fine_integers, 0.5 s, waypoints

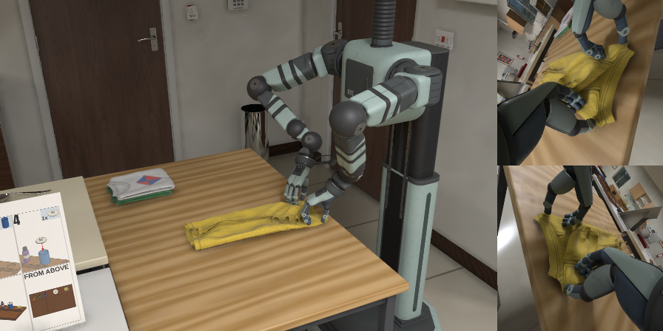R 306 -47 18, 0 0 -100, 87 50 0, 29, tips 12 18 104, 18 60 105, 3 60 105, -11 61 102. L 318 85 17, 2 1 -100, -87 49 -1, 29, tips 12 -18 104, 18 -60 105, 3 -60 105, -11 -61 102. Base. Camera 1047 1302 832, -35 -84 -41, -92 40 -3
30626,-4691,1831,-15766,-27167,-81,2944,1224,1835,10421,1764,6031,10495,311,6048,10500,-1081,6126,10244,31781,8476,1679,-15701,26999,7,2901,1226,-1846,10425,1753,-6005,10507,331,-6009,10502,-1064,-6130,10247,0,0,0

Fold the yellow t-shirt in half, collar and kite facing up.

30698,-4723,1200,-15767,-27169,-88,2943,1235,1821,10423,1761,6037,10493,314,6052,10497,-1078,6132,10240,31806,8519,1243,-15708,26997,-6,3017,1239,-1820,10430,1751,-6024,10510,332,-6027,10508,-1066,-6121,10248,5,-4,2
